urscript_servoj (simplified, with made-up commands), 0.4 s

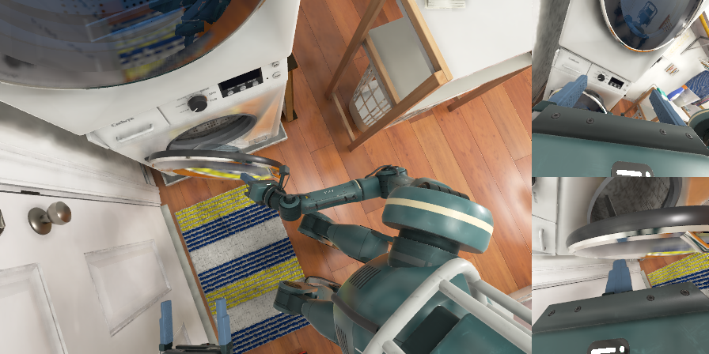R joints -5 19 -31 108 -33 -62 -59, 456 -206 639, 78 -24 -57, -62 -35 -70, 0. L joints 25 14 5 132 -103 79 4, 422 93 1044, 44 -90 -7, -82 -43 38, 110. Torso joints 279. Camera 353 -107 1659, 4 -12 -99, -94 -34 1
right: servoj([-0.0844, 0.3354, -0.5369, 1.8872, -0.5707, -1.0756, -1.0255])
right: rq_move(255)
left: servoj([0.4405, 0.2423, 0.0832, 2.3046, -1.7922, 1.3737, 0.0769])
left: rq_move(0)
set_torso([0.279])

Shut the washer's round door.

right: servoj([-0.0279, 0.1844, -0.5620, 1.7306, -0.6044, -1.3361, -1.0832])
